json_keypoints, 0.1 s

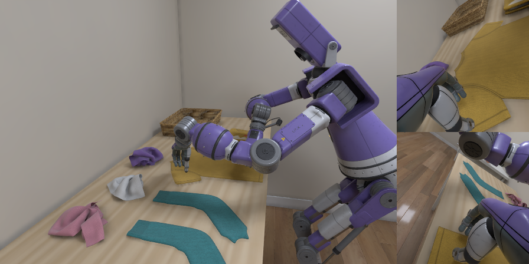R 333 122 866, 0 0 -100, 24 97 0, 32, tips 15 23 124, 21 70 125, 4 71 125, -12 71 122. L 614 212 864, 0 0 -100, -58 81 0, 42, tips 15 -19 125, 21 -75 125, 4 -76 125, -12 -76 122. Base. Camera 268 1154 1333, 27 -91 -30, -96 -28 -3
{"right": {"points": [332.7, 122.2, 985.8, 326.6, 96.4, 865.9, 339.2, 146.9, 865.7], "thumb": [15.0, 23.4, 124.0], "index": [20.9, 70.2, 125.1], "middle": [4.1, 70.6, 124.8], "ring": [-12.4, 71.1, 121.7]}, "left": {"points": [614.0, 211.4, 984.4, 595.8, 236.7, 864.5, 631.9, 186.5, 864.4], "thumb": [14.7, -18.8, 124.5], "index": [20.9, -75.5, 125.4], "middle": [4.2, -75.7, 125.1], "ring": [-12.3, -75.8, 121.7]}, "base": [0.0, 0.0, 0.000]}

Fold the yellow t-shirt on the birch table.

{"right": {"points": [324.9, 134.4, 971.8, 321.2, 108.5, 851.7, 327.6, 160.6, 851.8], "thumb": [15.2, 23.1, 124.0], "index": [20.9, 70.4, 125.1], "middle": [4.1, 70.8, 124.8], "ring": [-12.4, 71.1, 121.8]}, "left": {"points": [618.9, 209.2, 971.4, 601.6, 235.2, 851.5, 635.9, 183.7, 851.4], "thumb": [14.5, -18.3, 124.1], "index": [20.9, -76.1, 125.4], "middle": [4.1, -75.6, 125.1], "ring": [-12.4, -75.5, 121.6]}, "base": [-0.1, 0.1, 0.000]}
